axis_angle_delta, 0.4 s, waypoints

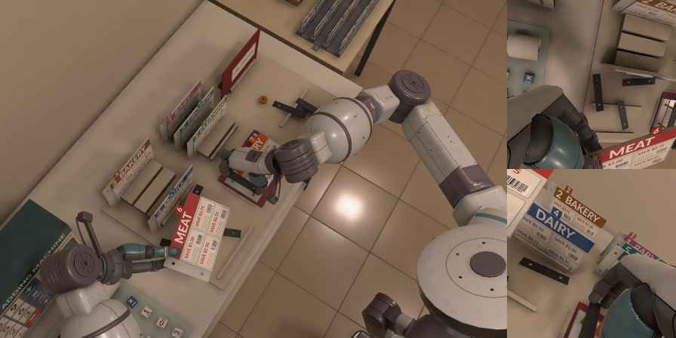R 705 9 81, -1 0 -100, 99 13 -1, 83, tips 21 7 153, 30 108 154, 5 112 154. L 681 307 214, -57 -79 -23, -23 -12 97, 0, tips 22 -48 153, 30 -68 154, 6 -68 154. Base. Camera 413 494 1386, 20 -37 -91, -76 -64 9

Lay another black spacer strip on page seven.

right position: -0.1 0.1 -1.0; gripper: 6.9; thumb: 0.1 1.3 0.0; index: 0.0 -0.9 0.0; middle: 0.0 -0.5 0.0
left position: 0.0 0.0 0.0; rotation: -0.99 -0.04 0.13 0.1; thumb: 0.1 -1.1 -0.4; index: -0.1 0.7 -0.2; middle: 0.0 0.5 -0.2
base: 0.0 0.0 0.0
